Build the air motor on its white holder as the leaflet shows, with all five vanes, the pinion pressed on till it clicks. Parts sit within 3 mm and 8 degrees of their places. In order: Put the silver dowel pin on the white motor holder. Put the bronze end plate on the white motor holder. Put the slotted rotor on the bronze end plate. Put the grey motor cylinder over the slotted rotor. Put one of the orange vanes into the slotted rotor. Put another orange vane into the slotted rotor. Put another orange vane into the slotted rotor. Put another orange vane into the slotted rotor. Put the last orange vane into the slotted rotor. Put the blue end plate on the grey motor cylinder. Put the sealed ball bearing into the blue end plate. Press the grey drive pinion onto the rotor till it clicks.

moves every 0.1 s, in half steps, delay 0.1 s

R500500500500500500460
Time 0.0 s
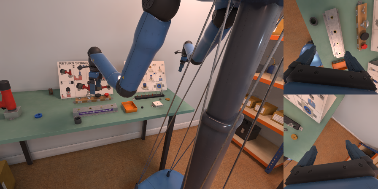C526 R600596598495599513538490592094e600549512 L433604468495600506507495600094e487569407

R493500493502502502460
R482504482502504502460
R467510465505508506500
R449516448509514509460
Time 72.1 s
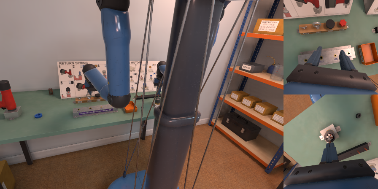C526 R542630520500600500400500494001e572577446 L428619485497587550600500507058e480576394

R500506500
R500506500
R500506500
R500506500
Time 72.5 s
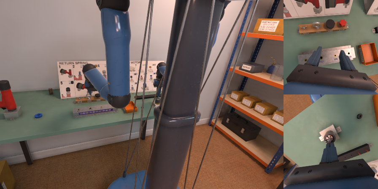C526 R542631520500600500400500494001e572577446 L428619485497587550600500507058e480576394

hold
hold
hold
R500506500
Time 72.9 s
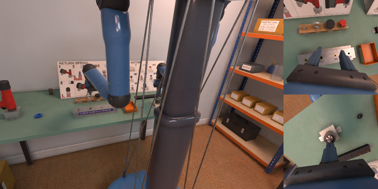C526 R542632520500600500400500494001e572577446 L428619485497587550600500507058e480576394

R500514500500500500512
R502512498
R500506500
R500502500
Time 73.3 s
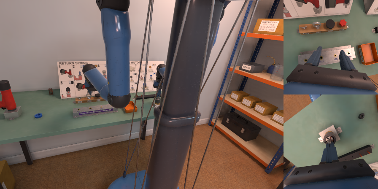C526 R542634520500600500400500494008e572577446 L428619485497587550600500507058e480576394

hold
hold
hold
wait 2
R494488505500498500500
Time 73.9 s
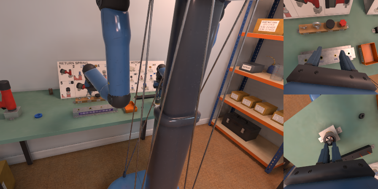C526 R542635520500600500400500494013e572577445 L428619485497587550600500507058e480576394

R485478511500496500500
R464484529500490500500
R444496545500484500500
R425508559500480500500
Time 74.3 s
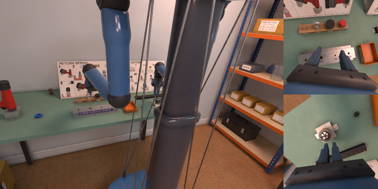C526 R537632524500600500401500488013e570576450 L428619485497587550600500507058e480576394

R416514566500476500500
R415518562500478500500
R422520553500482502500
R437520542500484502500
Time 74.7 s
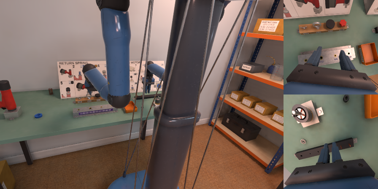C526 R519636538501600500404501472013e559571467 L427619485497587550600500507058e480576394

R453516530500488502500
R468512519500492502500
R481508512
R491504507502498500500
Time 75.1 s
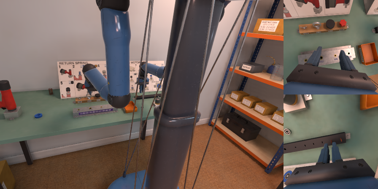C526 R509639544500600499407500464013e551565477 L428619485497587550600500507058e480576394

hold
R498500500
hold
hold
hold
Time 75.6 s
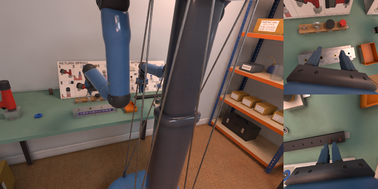C526 R508639545500600500407500464013e550564479 L428619485497587550600500507058e480576394

hold
R502512500
R502522500
R502522500
R500516500
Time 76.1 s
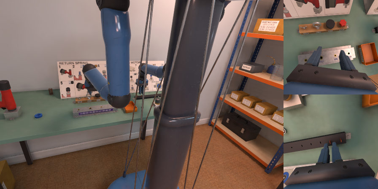C526 R508643545500600500407500464013e549564479 L428619485497587550600500507058e480576394

R500510500
hold
hold
R500500500500500500487
hold
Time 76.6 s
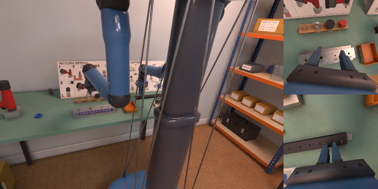C526 R508644545500600500407500464013e549563480 L428619485497587550600500507058e480576394

hold
hold
hold
hold
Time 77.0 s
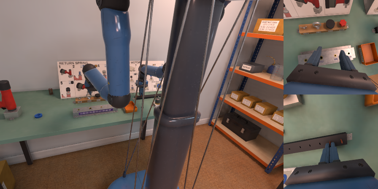C526 R508645545500600500407500464002e549563480 L428619485497587550600500507058e480576394

hold
hold
R500488500
R500474498
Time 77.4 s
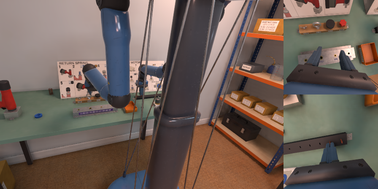C526 R508644545500600500407500464001e549563480 L428619485497587550600500507058e480576394

R504462496500504500500
R511456493500510500500
R529460483500526500500
R546466472500544500500
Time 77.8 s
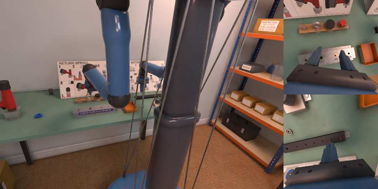C526 R510636544500600500405500470001e551565477 L427619485497587550600500507058e480576394

R559470465498558500500
R567472460498568500500
R568476458500570500500
R568478458500572498500
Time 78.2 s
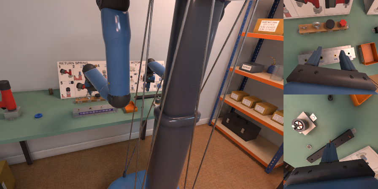C526 R523629536499600500401499515001e559571467 L428619485497587550600500507058e480576394

R568480456498574498500
R568484458498572500500
R567488460500570500500
R561490462500568498500
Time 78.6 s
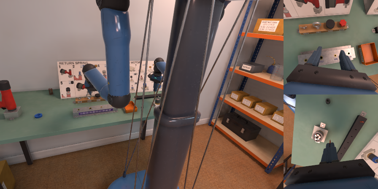C526 R538625526499600500424499564001e568575454 L428619485497587550600500507058e480576394

R553494467498558498500
R542498472500548500500
R522508478500536500500
R507516483500522498500
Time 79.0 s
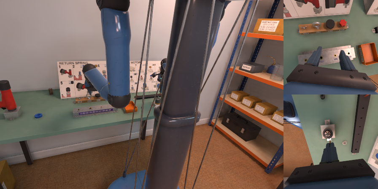C526 R549624519499600500457499590001e572577445 L428619485497587550600500507058e480576394

R497518490500510498500
R495518492
R496512496
hold
